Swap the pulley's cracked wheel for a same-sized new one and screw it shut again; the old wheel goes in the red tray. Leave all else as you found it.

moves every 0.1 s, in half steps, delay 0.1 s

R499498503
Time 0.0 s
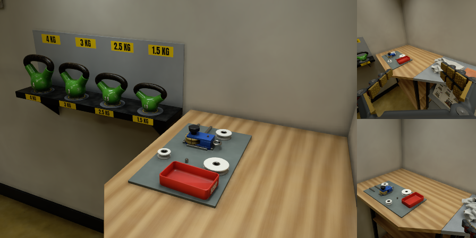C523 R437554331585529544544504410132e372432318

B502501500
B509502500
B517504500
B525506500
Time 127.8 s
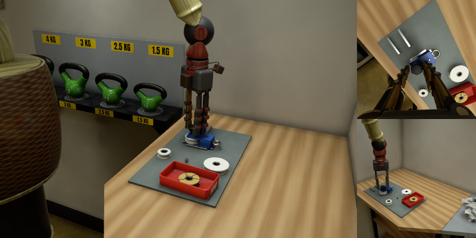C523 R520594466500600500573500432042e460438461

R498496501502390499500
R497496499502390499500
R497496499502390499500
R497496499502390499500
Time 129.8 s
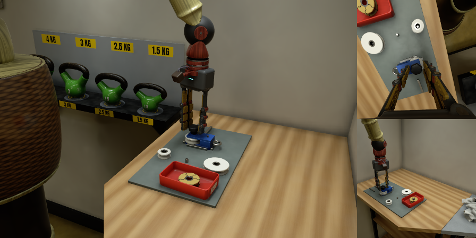C523 R520594466500600500424500565042e459438461

hold
hold
R498498501500500500463
hold
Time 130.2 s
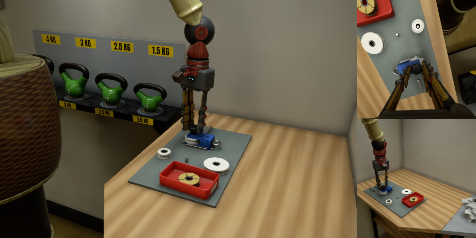C523 R520594466500600500424500565032e460438461

hold
hold
hold
R497498499500508500500
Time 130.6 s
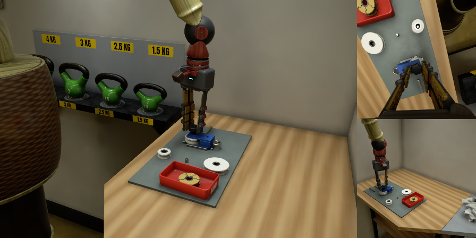C523 R520594466500600500424500565031e460439461

R497498499500546500500
R497498499500588500500
R498498501500608500500
R498498501498610501500
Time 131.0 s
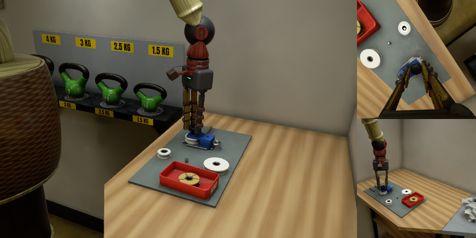C523 R520594466500600500468500595031e460439461

R498498501498610501500
R497498499500610500500
R497498499500610500500
R497498499500610500500
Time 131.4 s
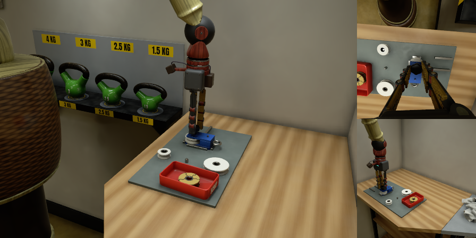C523 R520594466500600500548500588031e460439461

R497498499498610501500
R497498499498610501500
R497498499498610501500
R497498499500610500500
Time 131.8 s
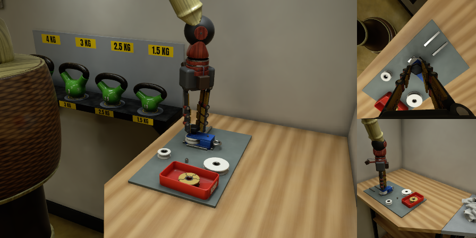C523 R520594466500600500597500524031e459439461

R497498499500610500500
R497498499498610501500
R497498499499610503500
R498498501501610502500
